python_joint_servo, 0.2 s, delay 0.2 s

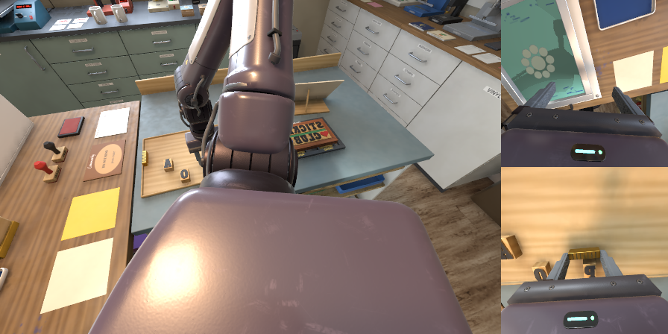R joints 3 132 -54 126 -30 12 -3, 238 -492 890, 0 1 -100, -92 -39 0, 59. L joints 121 18 -115 90 -76 29 160, 507 70 1037, 0 0 -100, 0 -100 0, 110. Torso joints 722. Base. Head -85 53. Camera 61 -76 1424, 5 -59 -80, -100 -9 0
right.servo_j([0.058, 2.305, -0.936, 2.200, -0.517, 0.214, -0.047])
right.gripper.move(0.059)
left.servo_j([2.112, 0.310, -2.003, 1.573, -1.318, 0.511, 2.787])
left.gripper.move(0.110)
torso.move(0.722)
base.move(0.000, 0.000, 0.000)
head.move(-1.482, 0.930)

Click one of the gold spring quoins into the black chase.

right.servo_j([0.220, 2.401, -0.998, 2.206, -0.603, 0.330, -0.123])
right.gripper.move(0.047)
left.servo_j([2.113, 0.310, -2.002, 1.575, -1.319, 0.511, 2.789])
head.move(-1.480, 0.930)
